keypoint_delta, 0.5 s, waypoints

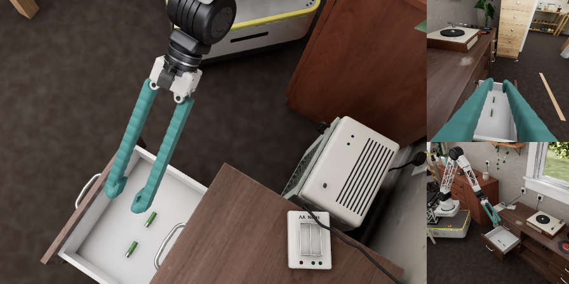R -175 868 128, -39 62 -68, -87 0 49, 37. Camera 1486, 1 96 27, 100 -1 0

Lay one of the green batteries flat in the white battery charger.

R501678484500512510502512514
